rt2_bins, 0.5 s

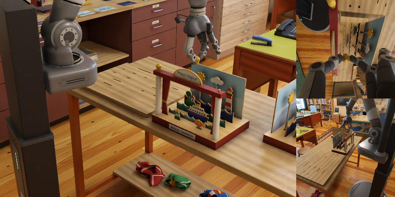R 544 -170 331, 6 2 -100, 96 29 6, 17, tips 0 -20 175, 30 106 172, 0 20 177, -30 106 172. Base. Camera -412 -1423 917, 45 77 -44, 86 -50 0

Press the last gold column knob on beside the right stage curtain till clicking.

0 125 40 113 128 128 128 252 128 128 128 128 128 128 128 128 128 128 128 128 128 128 128
